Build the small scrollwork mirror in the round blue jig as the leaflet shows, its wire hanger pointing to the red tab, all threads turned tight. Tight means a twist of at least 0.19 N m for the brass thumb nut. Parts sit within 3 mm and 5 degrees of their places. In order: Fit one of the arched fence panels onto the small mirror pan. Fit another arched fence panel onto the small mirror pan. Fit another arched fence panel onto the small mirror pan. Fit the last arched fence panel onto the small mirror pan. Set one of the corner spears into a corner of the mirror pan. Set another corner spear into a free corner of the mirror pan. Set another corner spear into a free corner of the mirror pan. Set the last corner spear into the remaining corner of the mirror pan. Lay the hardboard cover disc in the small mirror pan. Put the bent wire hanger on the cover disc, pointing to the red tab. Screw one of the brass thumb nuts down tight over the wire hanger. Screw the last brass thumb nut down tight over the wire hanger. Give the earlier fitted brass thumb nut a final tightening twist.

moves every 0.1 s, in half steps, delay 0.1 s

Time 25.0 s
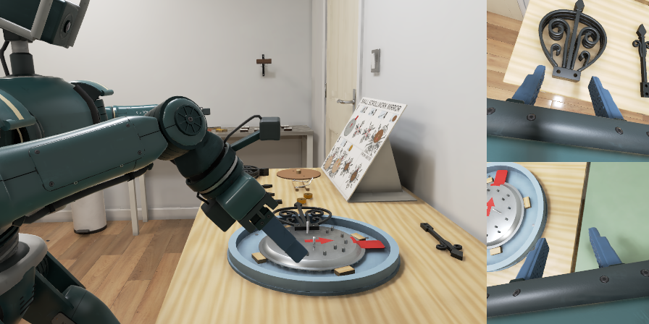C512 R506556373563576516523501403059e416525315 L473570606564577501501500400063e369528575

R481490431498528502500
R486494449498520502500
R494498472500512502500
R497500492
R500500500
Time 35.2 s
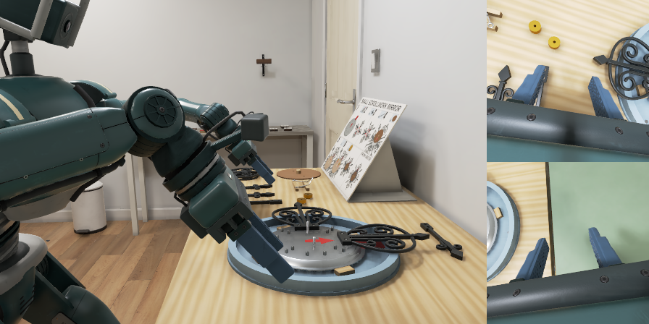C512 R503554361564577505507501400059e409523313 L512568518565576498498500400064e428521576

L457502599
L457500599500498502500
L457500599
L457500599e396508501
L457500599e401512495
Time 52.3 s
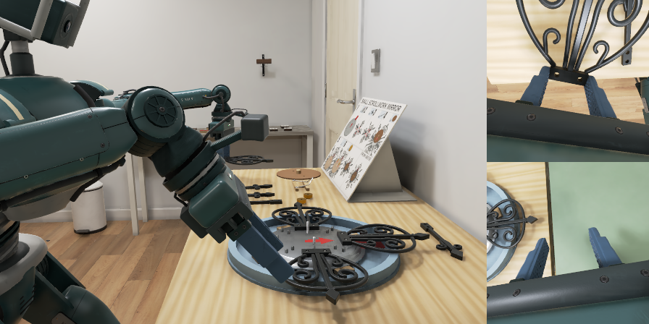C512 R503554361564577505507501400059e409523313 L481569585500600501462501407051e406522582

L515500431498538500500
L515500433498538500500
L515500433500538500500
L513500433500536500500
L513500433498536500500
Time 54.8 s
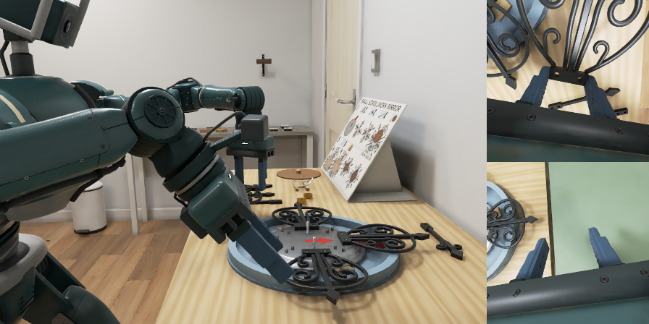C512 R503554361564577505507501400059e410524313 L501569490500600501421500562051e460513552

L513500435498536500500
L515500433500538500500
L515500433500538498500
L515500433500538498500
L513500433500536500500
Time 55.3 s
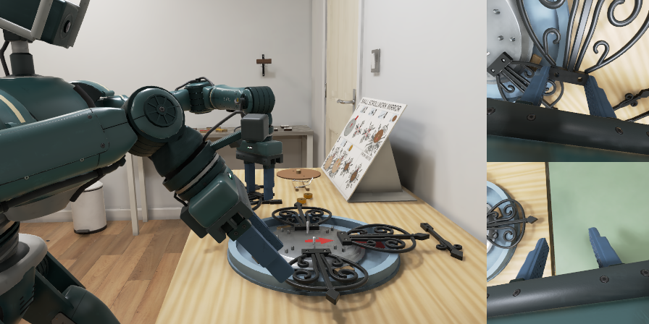C512 R503554361564577505507501400059e410524313 L504569473500600500445500584051e469514538

L513500433500538500500
L515500433498538500500
L515500433498536500500
L515500433500538500500
L513502433500538498500
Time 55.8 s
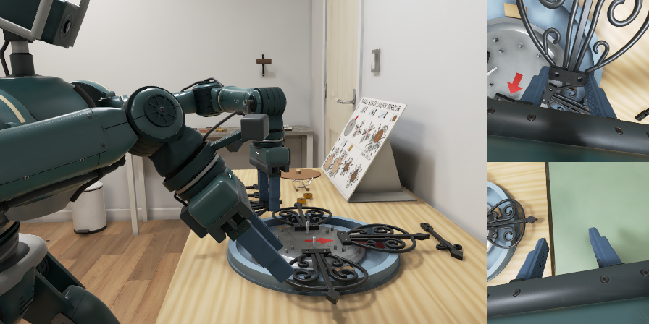C512 R503554361564577505507501400059e410524313 L508569454500600500478500597051e476515520

L513508435500536498500
L511518451500526500500
L508524469500516500500
L503516486498508500500
L500506496
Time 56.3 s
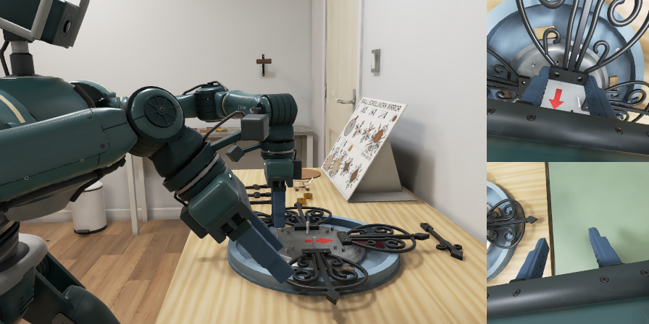C512 R503554361564577505507501400059e410524313 L511573441500600500503500600051e477517508

hold
hold
L502514500502500500500
L502528500
L500530500
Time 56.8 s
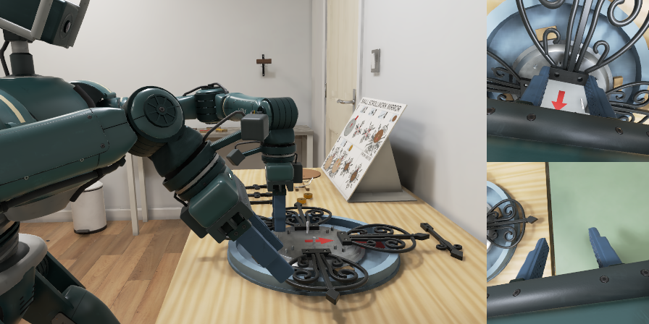C512 R503554361564577505507501400059e410524313 L511576441500600501503499600051e477519508

L500526502e500508502
L500524502e500504500
L500518500
L500510498
hold
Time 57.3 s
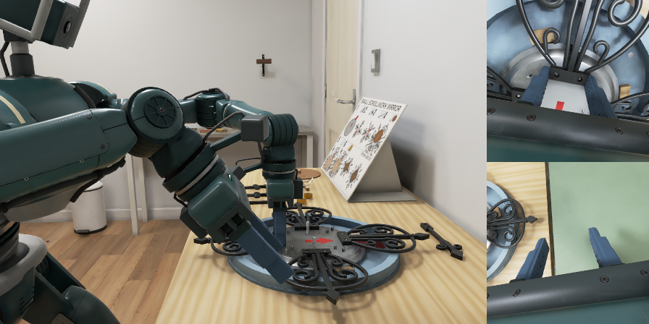C512 R503554361564577505507501400059e410524313 L511582441500600501503499600051e477520508

hold
hold
L500502500500500500510
L500502500500500500508
hold
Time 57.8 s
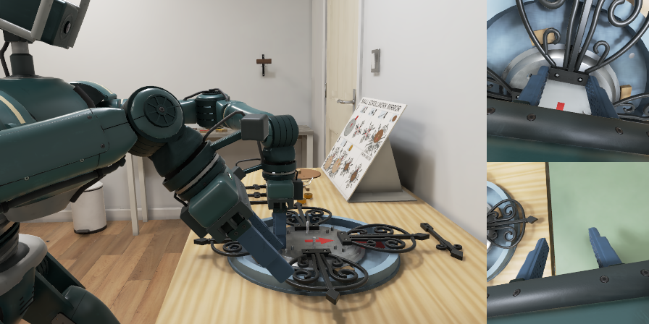C512 R503554361564577505507501400059e410524313 L511582441500600501503499600059e477521508

hold
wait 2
R500500500500500500461 L500474500
L500450502500498500500
L497442512500488502500
L496446522500476506500
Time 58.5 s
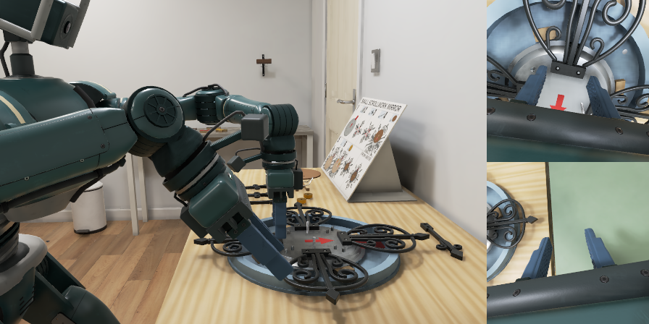C512 R503554361564577505507501400039e410524313 L511574442500600500500500600059e477516509

L496464530499468508500
L494482532499466508500
L494492534499464508500
L494494532499464508500
L494494532497464508500
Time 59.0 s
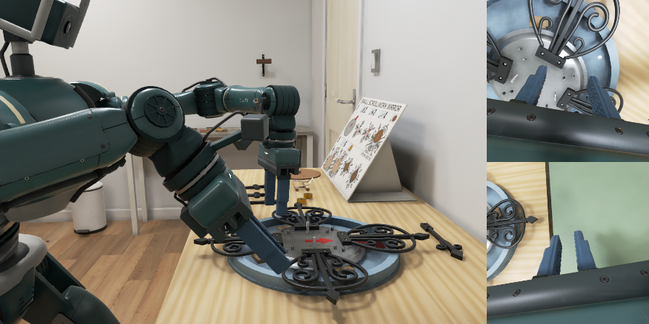C512 R503554361564577505507501400020e410524313 L510568451493600498468500595059e476514517

L496494534497464508500
L496496532497464508500
R500500504 L494496530496464506500
R499502520500504500500 L494494532494464506500
R501506544500506500500e539500507 L496494532494464506500
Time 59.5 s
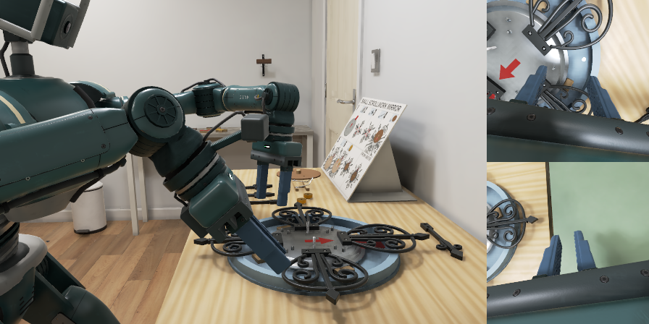C512 R503554363564577504506501400020e411525313 L508566460488599490437500578059e473515528

R509510568500508500500 L496494532494464506500
R516512583500512500500 L496494532494464506500
R517514593500514500500 L498496532494464506500
R511514595500512500500 L498494532492464505500
R503514596500512500500 L496494532492464505500
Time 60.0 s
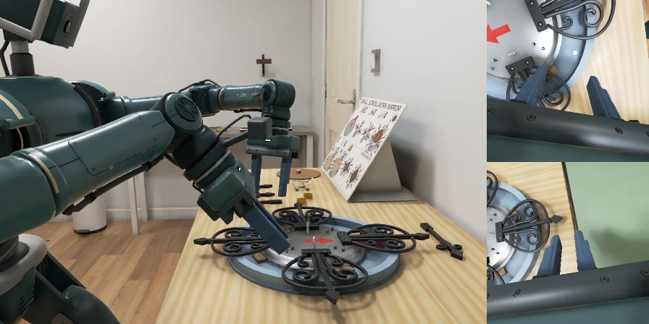C512 R506558385564577497495501400020e435529322 L508565469488597480415500552059e469516539

R493514597498512500500 L496494532492464505500
R485512595500512500500 L498494530492464503500
R479512594500512500500 L500492532492464503500
R481514594500514500500e577504591 L500492532492464503500
R487516597500514500500e573480597 L498494532492464503500
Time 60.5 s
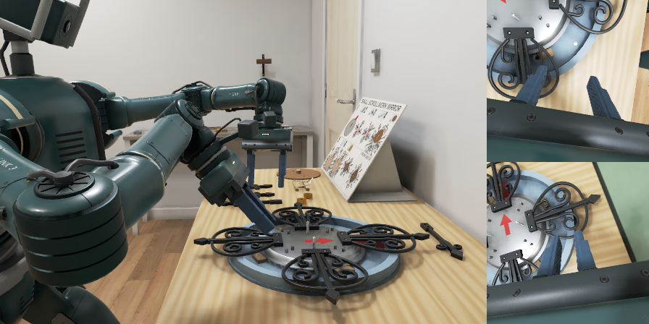C512 R502561411563577489483500401020e459533344 L507563477494595469402500520059e462517551

R493514597500512500500e563460596 L498494532492466501500
R495512599500512500500e556446606 L500494532492464501500
R497512596500512500500e544438609 L500494534492464501500e481498519
R497514596500512500500e532438612 L500494534492464499500e464500535
R497514594502512500500e520446615 L500492534490464497500
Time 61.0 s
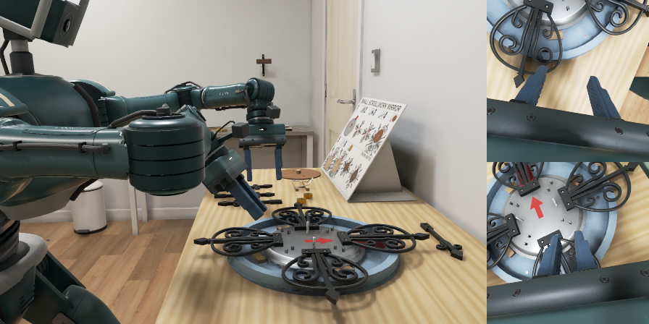C512 R501565438561577481471499404020e473518373 L508561486505592462401500486059e452517561

R496510590502512500500e510458606 L500492534492464497500
R497510572500508500500e502472586 L500494532492464499500
R498508550500506500500e498484560 L500494532492466499500
R498504526e498494530 L500494534494464496500
Re500502504 L503494536494464494500
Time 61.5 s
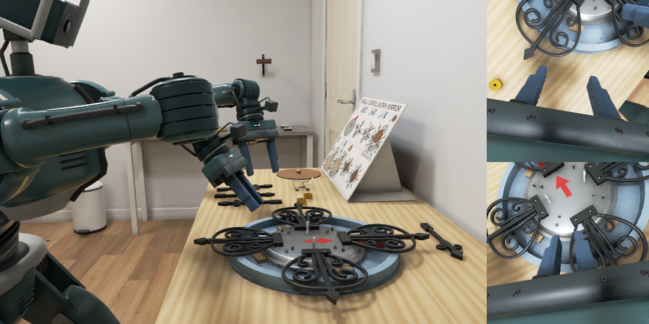C512 R501568454560577476464499407020e474511394 L508559496522589460412500453059e442517570

L502492534494464494500
L501492536494464496500
R500500500 L501494538494464494500
L503494538494464494500
L501494536494464494500
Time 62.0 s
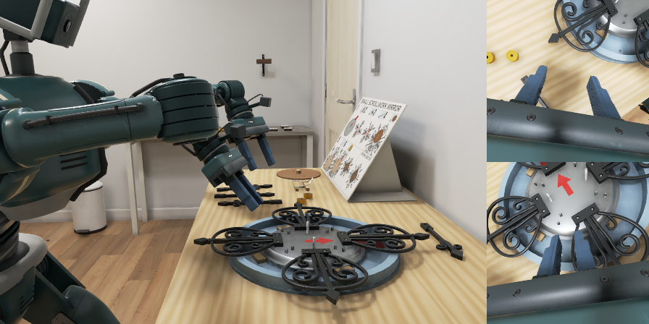C512 R501568454560577476464500407020e474512394 L508557506539585465433500426059e431518575

L501492536495464492500
L501492538495464492500
L503494538496464494500
L501494538498464494500
L501494538497466492500
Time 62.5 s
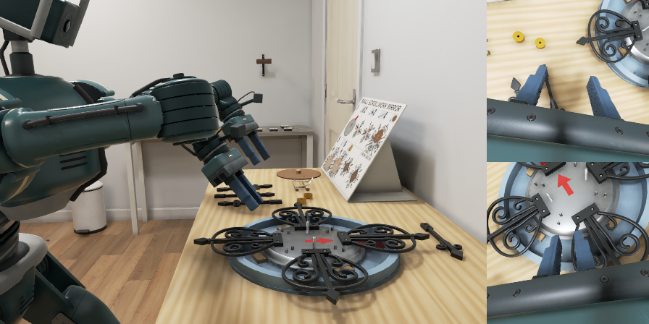C512 R501568454560577477464500407020e474512393 L509555516555581478462500407059e423519578

L500494534497468492500
L500496532500470494500
L500496528500476494500
L500496522500480496500
L499498514500488498500
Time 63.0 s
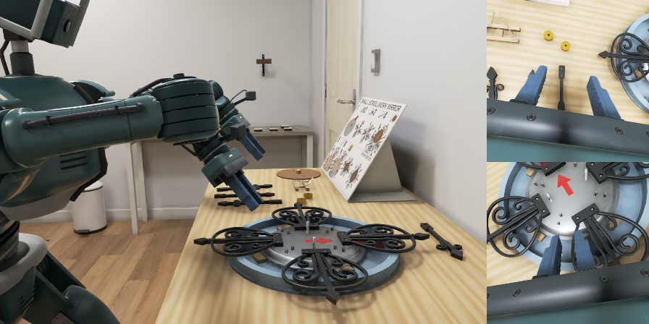C512 R501567454560577477464500407020e474512393 L508554524563577492487500401059e418520580

hold
hold
hold
B500502503
B500508511
B501515523
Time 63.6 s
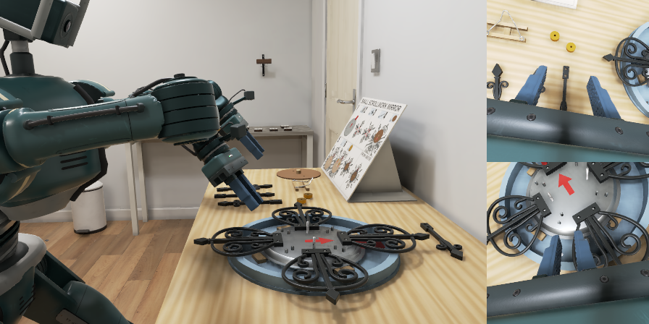C512 R501568457560577477465500406020e474512396 L508554527564577494490500401059e417520581

B501522534
B501528542
B500531546
B500531546
B501529544
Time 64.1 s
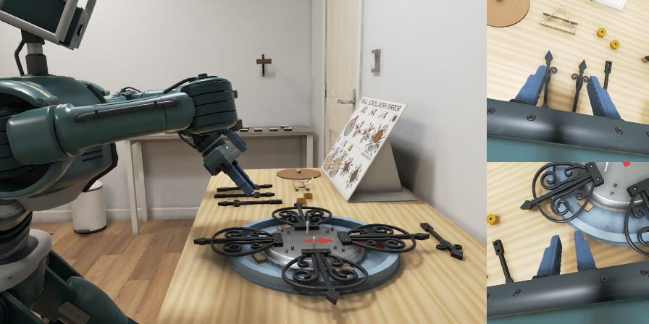C512 R498568490563577487480499402020e481512425 L494554560564577503505500400059e396520599

B501525539
B501519530
B500512519
B500505508
B502505509
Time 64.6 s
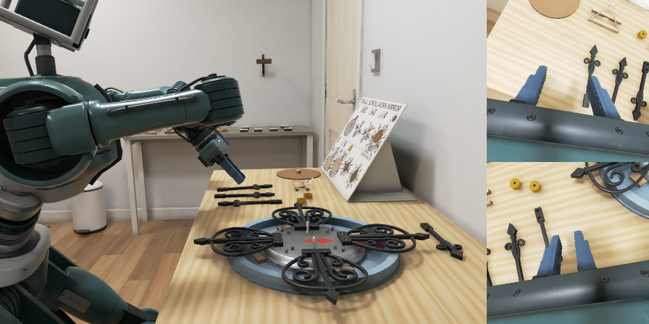C512 R493568510564577493490499401020e484512444 L482554580564577509515500401059e381520609

B505512519
B508521533
B510527543
B512530549
B512531550
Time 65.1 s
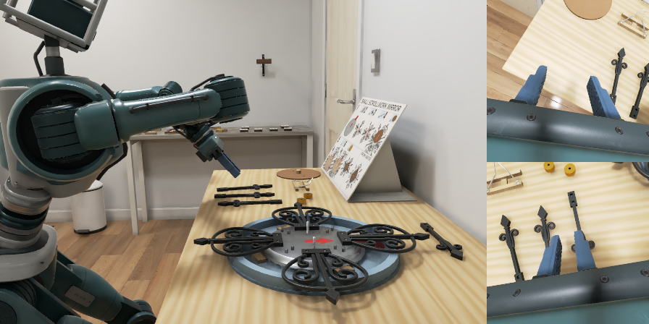C512 R489567535564577501502500400020e488512468 L470554603562577518527500404059e365520619

B511529548
B509525540
B507518529
B504510516
hold
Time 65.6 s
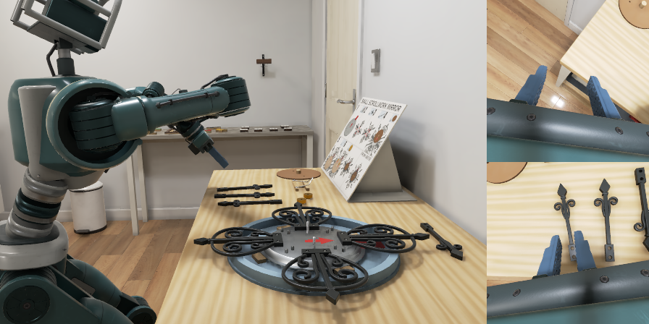C512 R481568561563577509516499401020e489512495 L452554626559577526540500408059e347520628

hold
hold
L500500500
hold
hold
R510522499
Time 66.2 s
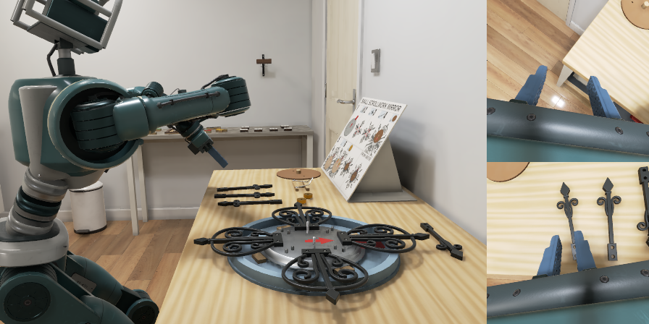C512 R481568561563577510516500401020e489512494 L453554625559577526540500408059e347520628

R522546500
R532562502500502500500
R532566502
R526560500
R516544501500500500500
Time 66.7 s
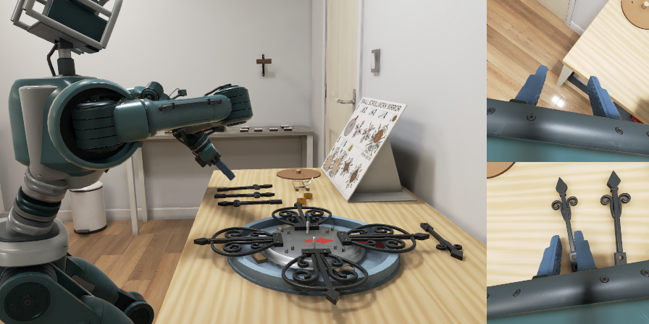C512 R488581561564577509515499401020e490520493 L453554626559577526540500408059e347520628

R506524502
R500510500
hold
R500502500
R500500500500500500480
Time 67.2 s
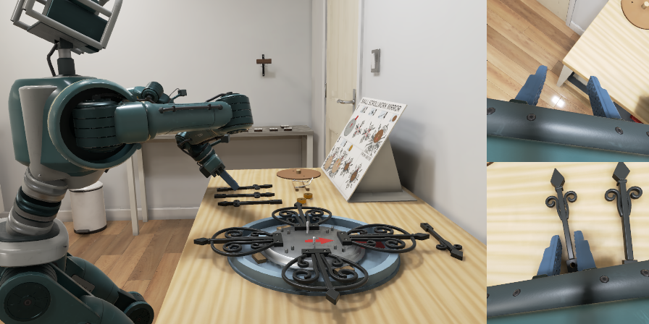C512 R489586561564577509515499401020e490522494 L453554626559577526540500408059e347520628

hold
hold
hold
hold
hold
R500478498
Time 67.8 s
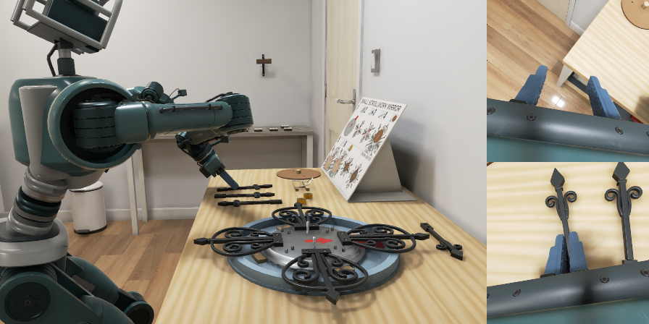C512 R489586561564577509515499401007e490522494 L453554626559577526540500408059e347520628

R504454494
R511432481500498500500
R522424464500494500500
R534438443500490500500
R543460427498488500500
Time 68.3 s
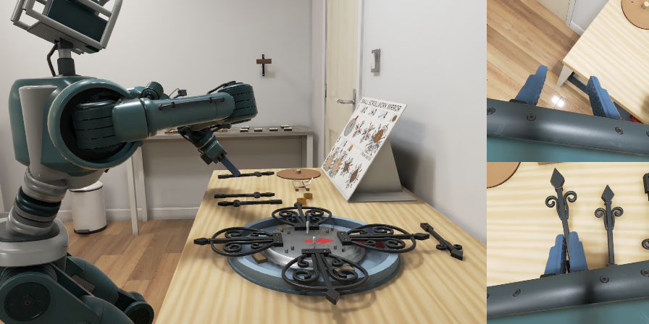C512 R493571555563577511518500402007e495513482 L453554626559577526540500408059e347520628

R548480418498486500500e531474394
R550492416500486500500
R550498414500486500500
R550500414500484500500
R550500414498484500500
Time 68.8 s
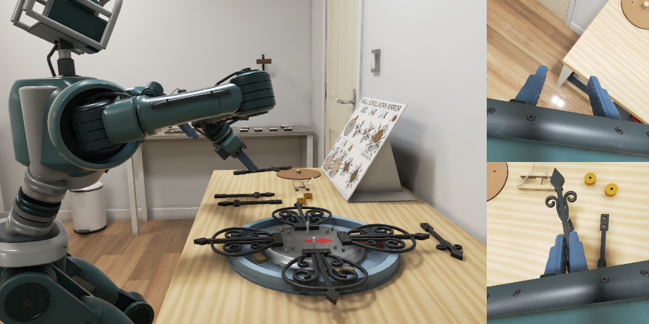C512 R506567533561577520531500405007e501510450 L453554626559577526540500408059e347520628

R550500414498486500500e485500377
R550500414500486500500e473502378
R548500414500486500500
R548500412500486500500
R550500414500486500500
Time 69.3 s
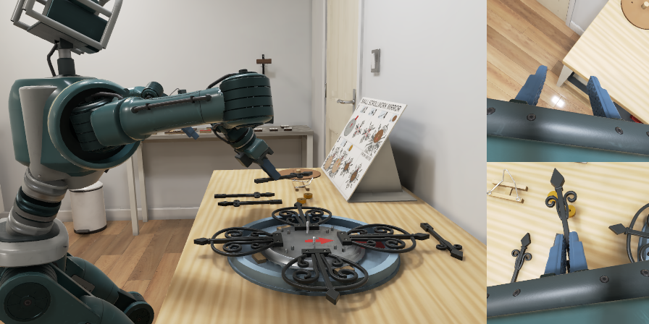C512 R519567509557577528544500410007e492512417 L453554626559577526540500408059e347520628

R548500416500484500500
R550500414500484500500
R550500412500486500500
R550500412500486500500
R548500414498484498500
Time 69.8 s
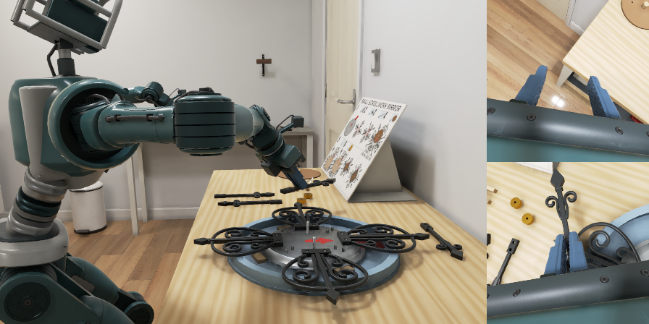C512 R532567486553577537557501418007e475519394 L453554626559577526540500408059e347520628

R548502416498484498500
R548504414500486500500
R546508420500486500500
R534518441500488498500
R520524465
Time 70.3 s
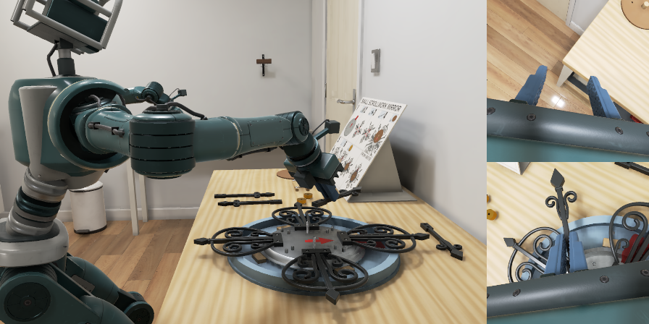C512 R545568464547576544567500426007e465522387 L453554626559577526540500408059e347520628

R509516481498498500500
hold
R500500500
hold
R500502502
R500514502
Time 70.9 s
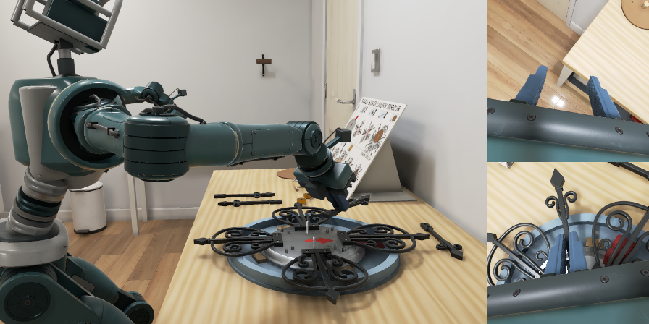C512 R547571460547577544569500427007e465523387 L453554626559577526540500408059e347520628

R500528500
R500532500
R500530500
R500524500
R500520500
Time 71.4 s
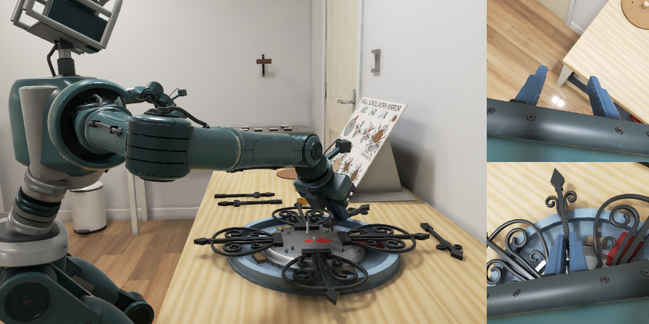C512 R547578461547577544569500427007e466523387 L453554626559577526540500408059e347520628

R500510500
hold
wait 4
R500502498
hold
hold
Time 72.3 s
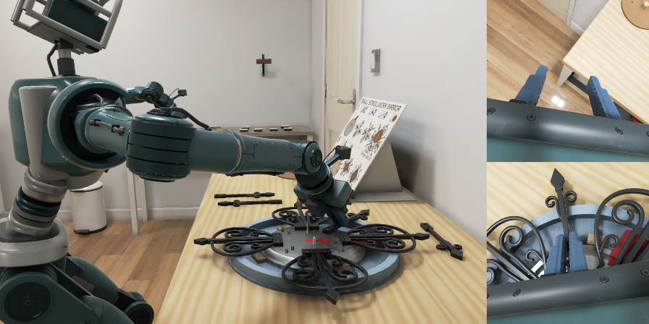C512 R547580460547576544569500427007e466523387 L453554626559577526540500408059e347520628

hold
R500502500500500502510
R500502500500500502508
hold
hold
